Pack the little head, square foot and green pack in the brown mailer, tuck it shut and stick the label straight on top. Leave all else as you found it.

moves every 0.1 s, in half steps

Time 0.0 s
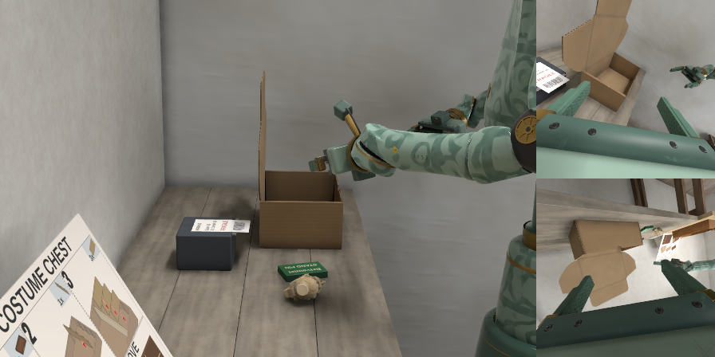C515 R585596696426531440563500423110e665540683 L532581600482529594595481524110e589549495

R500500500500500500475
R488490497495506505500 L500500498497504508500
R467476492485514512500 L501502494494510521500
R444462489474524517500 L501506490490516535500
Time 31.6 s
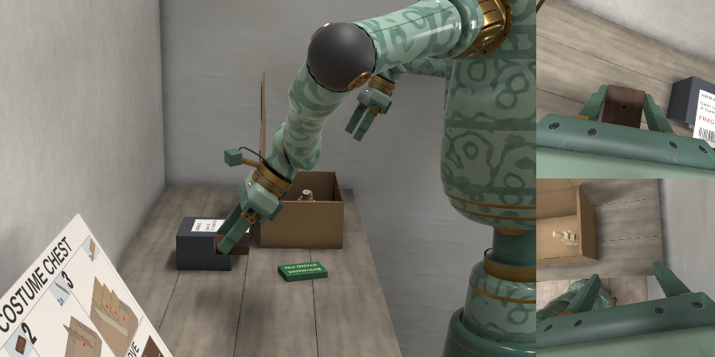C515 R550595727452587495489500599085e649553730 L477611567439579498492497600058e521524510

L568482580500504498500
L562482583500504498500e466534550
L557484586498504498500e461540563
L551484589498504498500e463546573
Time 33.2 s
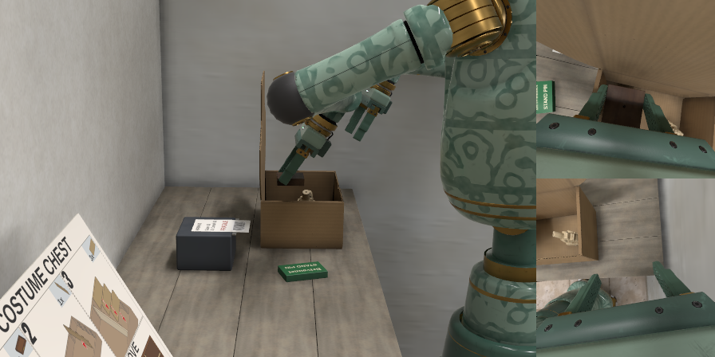C515 R550595727452587495489500599085e649553730 L504603651445583500502501600058e508549583

L493524529502504496500
L497518508502504498500
hold
hold
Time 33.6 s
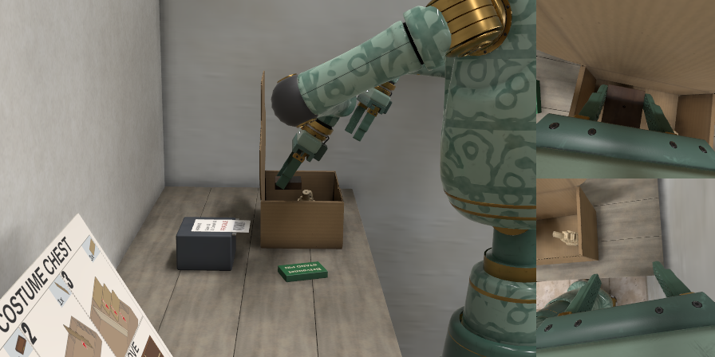C515 R550595727452587495489500599085e649553730 L503607655446584502504500600058e510550585

L500500498
L500504498
L504520498
L508538499500498500500
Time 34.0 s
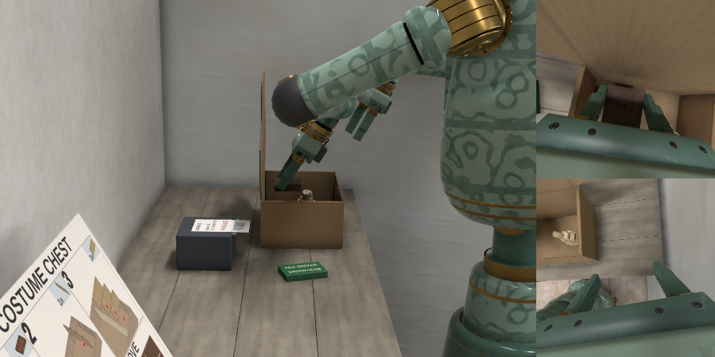C515 R550595727452587495489500599085e649553730 L504609655446584502504500600058e510551585

L508556499
L508570497
L506574497
L502568498
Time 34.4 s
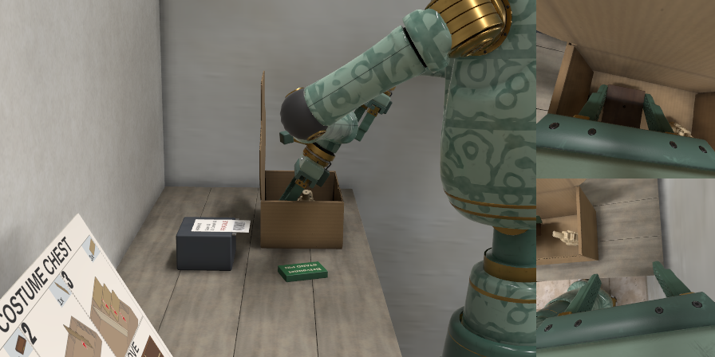C515 R550595727452587495489500599085e649553730 L505623654446584501503501600058e515557586

L502554500
L502540500
L502530500
L500524500500500500516
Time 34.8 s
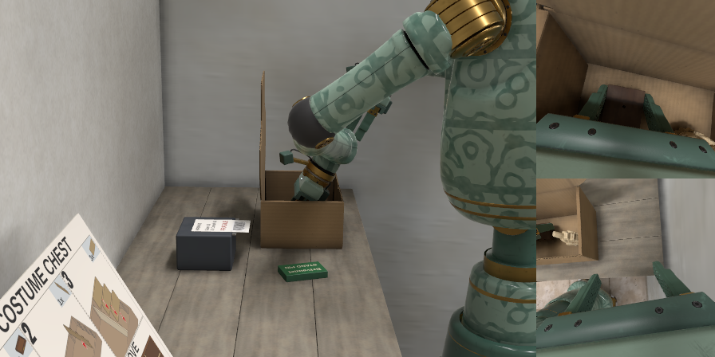C515 R550595727452587495489500599085e649553730 L505633654446584502504500600058e518561587

L500514498
hold
hold
hold
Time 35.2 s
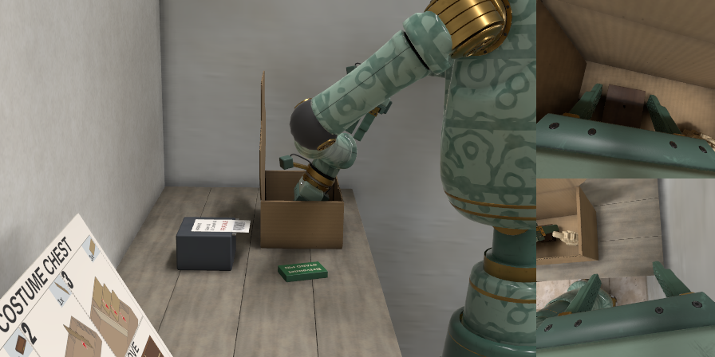C515 R550595727452587495489500599085e649553730 L505635654446584501504501600074e518562587

L500500500
hold
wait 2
L502476500e490488499
L500452500e481478496
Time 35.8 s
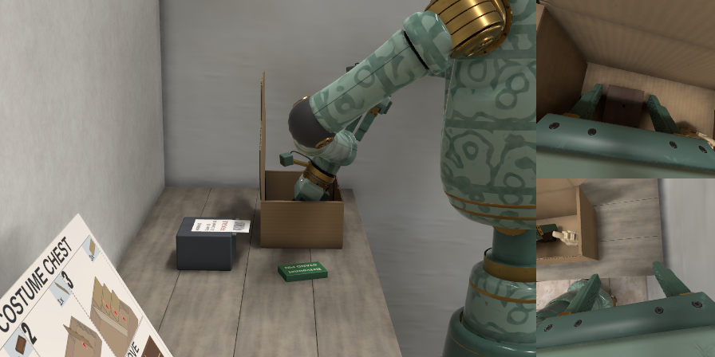C515 R550595727452587495489500599085e649553730 L505632654446584502504500600074e518561587

L500432500
L502420502500498500500
L509412509502492500500
L518412512504486500511
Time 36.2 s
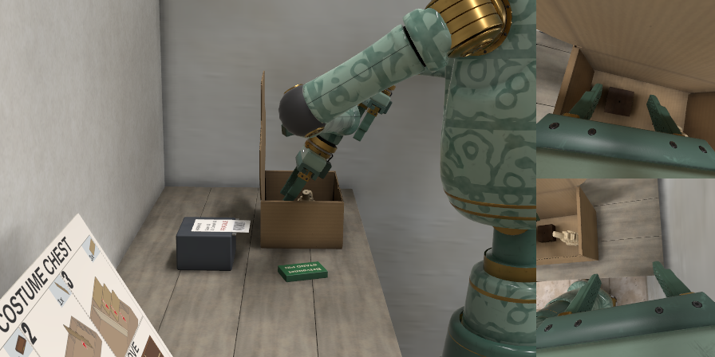C515 R550595727452587495489500599085e649553730 L506617655446584501501499600074e513555586

L527416491504484498500
L533428458504484498500
L529450426502484500500
L525472404500488498500
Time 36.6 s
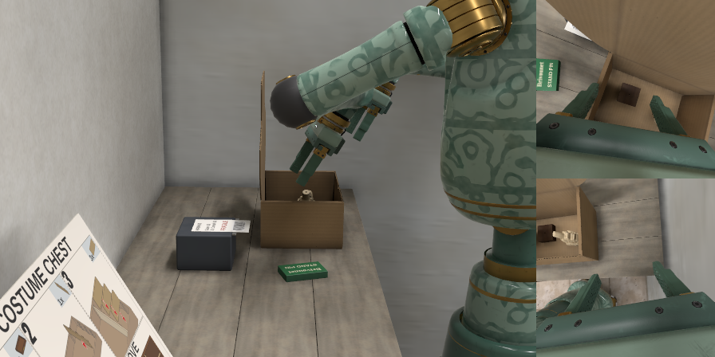C515 R550595727452587495489500599085e649553730 L513601645448585498489496599085e509551582

L520490397500490496500
L518500395498490496500
L518510395498490496500
L518520397498492496500
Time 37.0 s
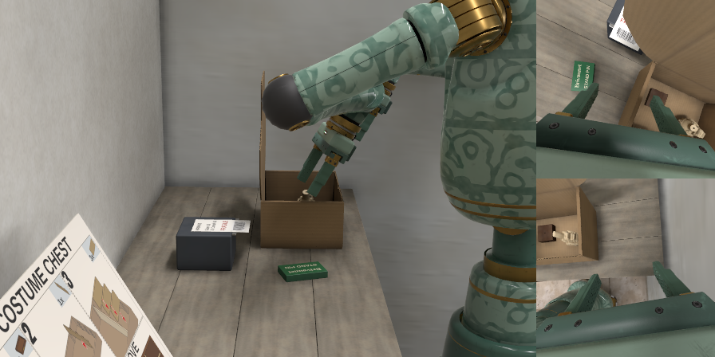C515 R550595727452587495489500599085e649553730 L516601625450586495483496599085e506548565

L518530397497492494500
L518538401497490494500
L518550413497490492500
L516556430497490490500
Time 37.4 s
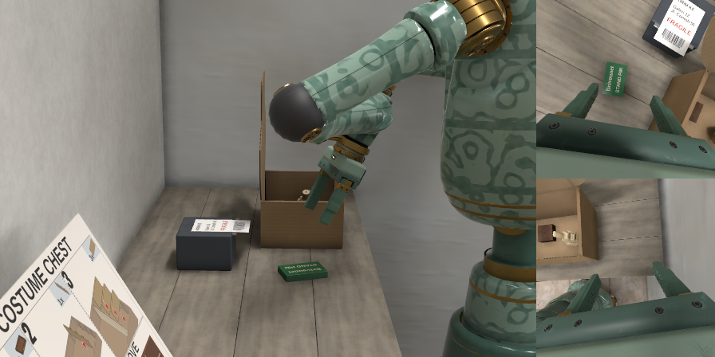C515 R550595727452587495489500599085e649553730 L520612603455589491476498597085e509549547

L505550455497492494500
L495538478498494496500
L495520495
L498506500
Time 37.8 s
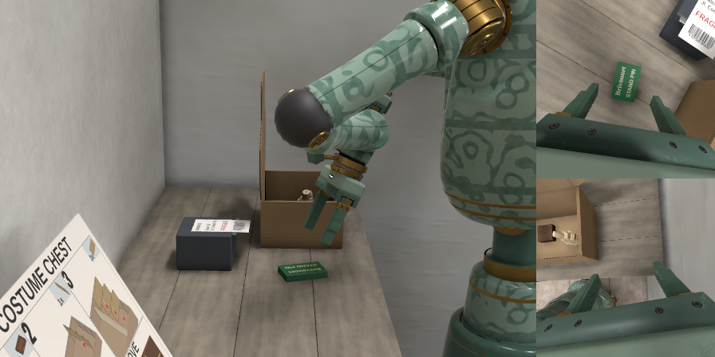C515 R550595727452587495489500599085e649553730 L520619598458590488473500596085e511550542

hold
hold
L492516497
L483536496
L477546495
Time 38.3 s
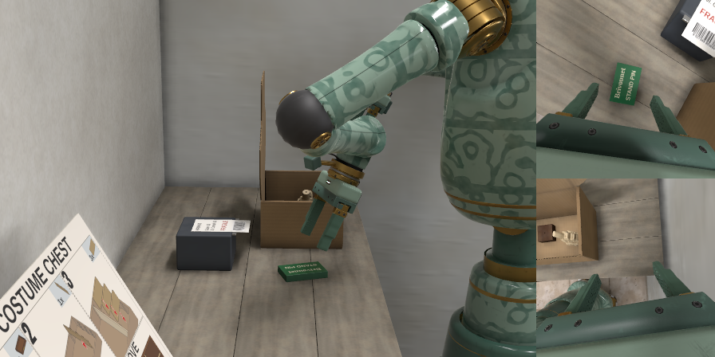C515 R550595727452587495489500599085e649553730 L518623598458590488473500596085e512551541

L475548495
L479544494
L481540494
L483534494
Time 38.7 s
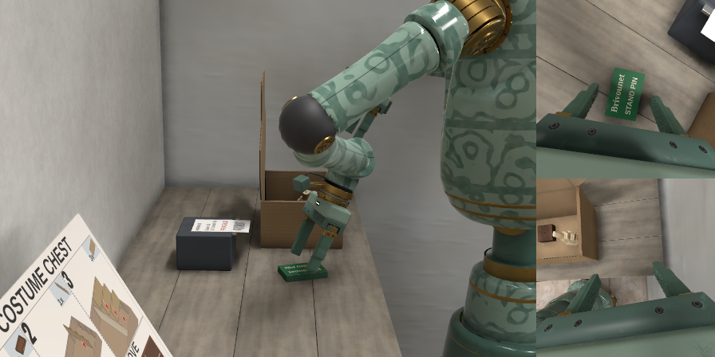C515 R550595727452587495489500599085e649553730 L513633597458590487473501596085e513553541

L487528495
L494514497
L498504498
hold
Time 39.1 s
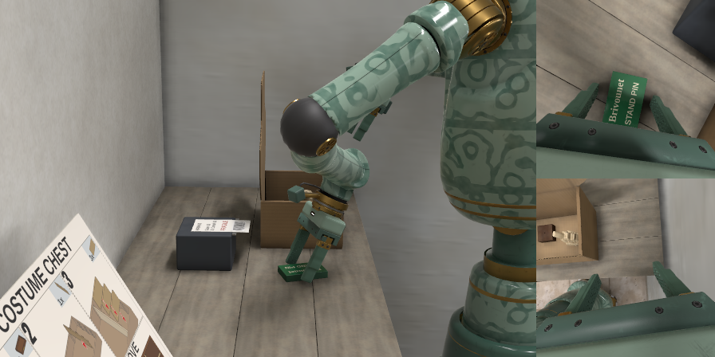C515 R550595727452587495489500599085e649553730 L511637596458590488473500596085e513554541

L500500500500498500460
L500498500500498500460
L502498500500500500460
L502500500502500500460
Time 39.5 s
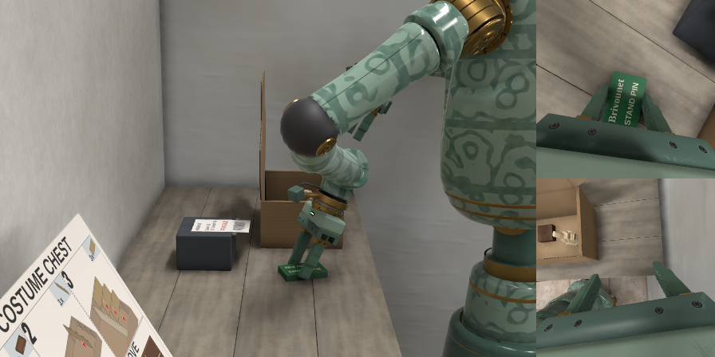C515 R550595727452587495489500599085e649553730 L511637596458590487472500596053e513554541

L500500500500500500490
L500498498500500500490
L500500500500500500490
hold
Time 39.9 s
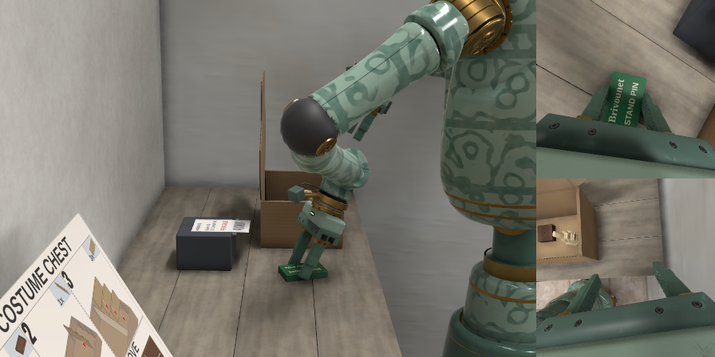C515 R550595727452587495489500599085e649553730 L511637596458590488472500596053e513554541

hold
hold
hold
L500478500
L500456500
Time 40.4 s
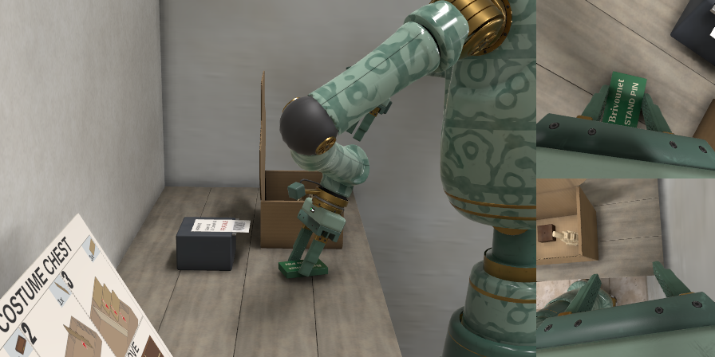C515 R550595727452587495489500599085e649553730 L511634596458590488472500596053e513553541

L499440506502504502500
L500428516503508506500
L504420532503512506500
L508418549503514508500
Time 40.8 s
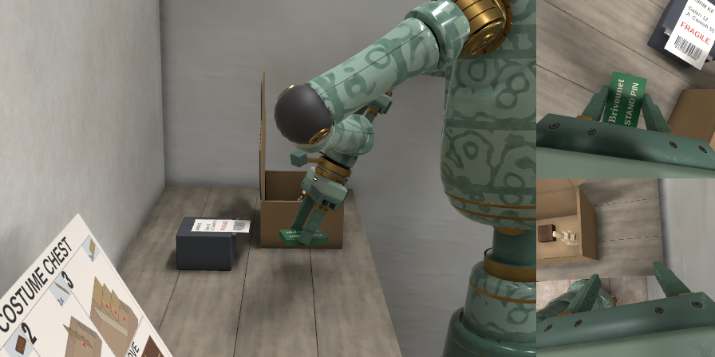C515 R550595727452587495489500599085e649553730 L512618601454589493479497598053e511548539

L514426565503514506500e478492553
L515436577500512504500
L510444585500512502500
L505456590500512500500
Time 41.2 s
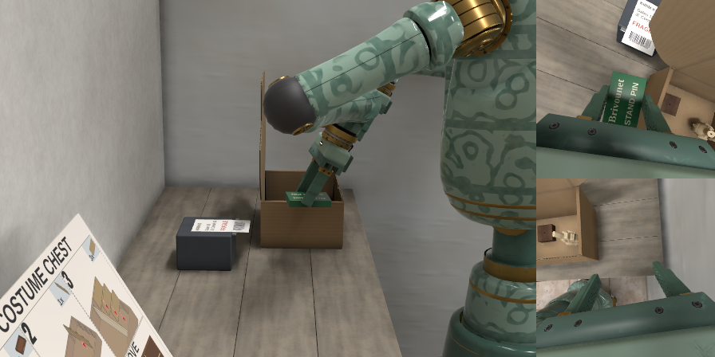C515 R550595727452587495489500599085e649553730 L514605616452588498487496599053e506547553

L497470595498510498500
L490480600498510498500
L484490599500510496500
L480500597500510496500
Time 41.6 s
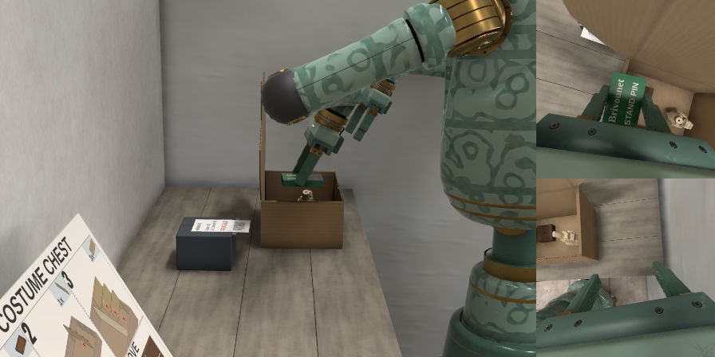C515 R550595727452587495489500599085e649553730 L512601640454589499495498600053e505547572

L475512590500512496500
L473520580500512496500
L482528551500508498500
L490528521500506500500
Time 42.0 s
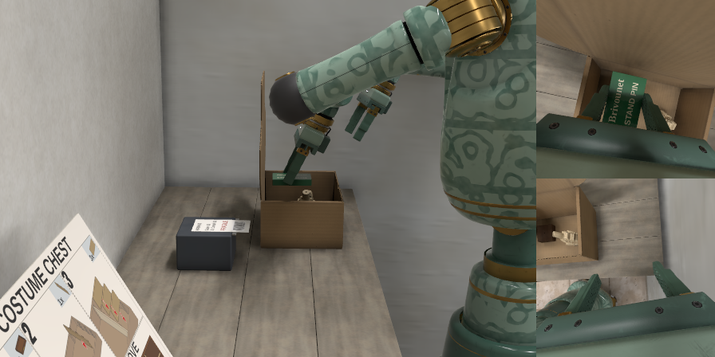C515 R550595727452587495489500599085e649553730 L507606654456590500502501600053e509549584

L498518504
hold
hold
L500500498
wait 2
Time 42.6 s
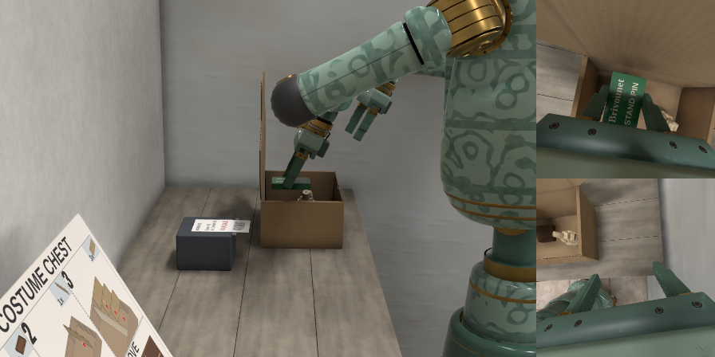C515 R550595727452587495489500599085e649553730 L507607654456590501503500600053e510551584

hold
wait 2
L498522498
L494550499
L496570500
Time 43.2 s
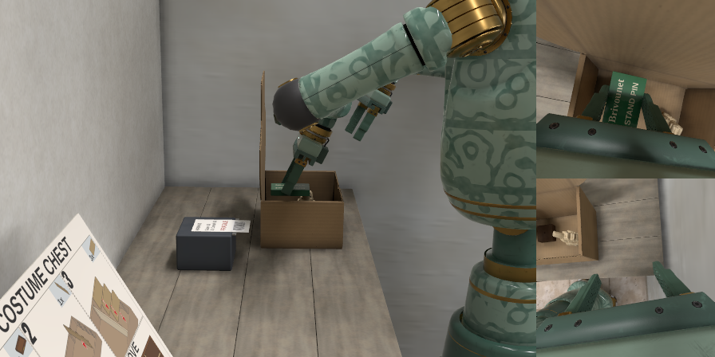C515 R550595727452587495489500599085e649553730 L506611654456590501503501600053e511553584

L498578500
L500570498
L502552500
L502538500
